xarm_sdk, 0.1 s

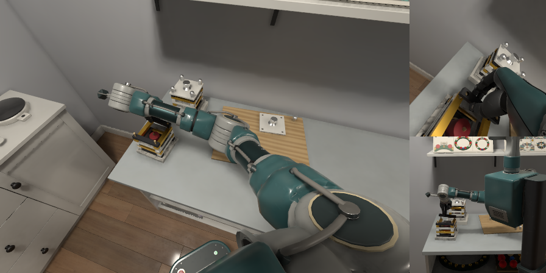R 657 -54 144, 1 0 -100, 73 -68 1, 14, tips 15 31 126, 21 60 126, 5 59 127, -10 40 66, -21 39 60. Base. Head -26 54. Camera 121 -35 672, 53 -26 -81, -44 -90 0
arm.set_servo_cartesian([657.3, -54.2, 143.9, 179.4, -0.6, 46.8])
arm.set_gripper_position(120)
arm.move_thumb(14.7, 31.0, 126.5)
arm.move_index(21.0, 60.2, 126.2)
arm.move_middle(4.9, 58.9, 127.3)
arm.move_ring(-10.0, 40.5, 66.4)
arm.move_little(-21.3, 39.3, 59.9)
base.move(0.0, 0.0, 0.0)
head.move(-26.3, 53.6)

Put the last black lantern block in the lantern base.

arm.set_servo_cartesian([658.7, -53.8, 145.8, 181.5, 2.1, 46.8])
arm.set_gripper_position(1)
arm.move_thumb(13.7, 45.4, 121.4)
arm.move_index(20.1, 52.6, 123.5)
arm.move_middle(4.2, 53.0, 123.0)
arm.move_ring(-10.2, 40.5, 66.6)
arm.move_little(-21.0, 39.3, 60.0)
base.move(0.0, 0.1, 0.0)
